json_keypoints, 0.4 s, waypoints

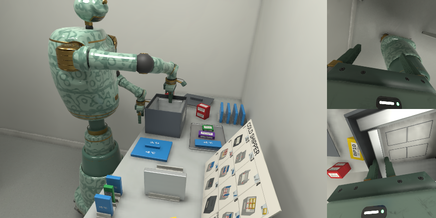R 467 98 1002, 1 13 -99, -17 -98 -13, 19. L 237 267 763, -1 0 -100, 0 -100 0, 110. Base. Camera 501 -1064 1498, -6 90 -44, 100 8 2
{"right": {"points": [465.5, 82.6, 1121.1, 470.6, 117.1, 1004.6, 463.8, 78.6, 999.5]}, "left": {"points": [238.1, 266.7, 883.1, 237.2, 201.7, 763.1, 237.2, 331.7, 763.1]}, "base": [0.0, 0.0, 0.000]}

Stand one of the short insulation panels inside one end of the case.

{"right": {"points": [465.8, 82.7, 1122.2, 471.6, 119.7, 1006.0, 463.9, 76.2, 1000.3]}, "left": {"points": [237.2, 266.6, 883.2, 237.1, 201.6, 763.2, 237.1, 331.6, 763.2]}, "base": [0.3, 0.1, 0.000]}
